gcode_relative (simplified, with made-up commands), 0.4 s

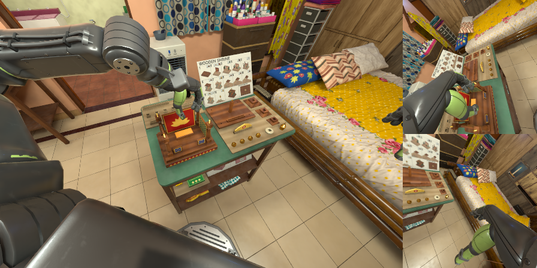R 408 -320 1183, 0 0 -100, 96 -26 0, 96, tips 15 -12 123, 21 106 124, 4 106 125, -13 107 122, -28 104 102. L 389 159 1138, 1 0 -100, -91 42 -1, 36, tips 15 -21 124, 24 -72 125, 7 -72 125, -10 -40 66, -21 -39 59. Base. Head 18 50. Camera 93 24 1417, 61 20 -77, 31 -95 0

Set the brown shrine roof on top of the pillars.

T1 G91 G1 X0.7 Y-1.4 Z-0.6 A0.1 B0.1 C0.0 S96.0
T2 G91 G1 X0.6 Y-1.3 Z0.0 A0.0 B0.0 C0.0 S35.6
M100 (base) 74.8 -99.5 6.7
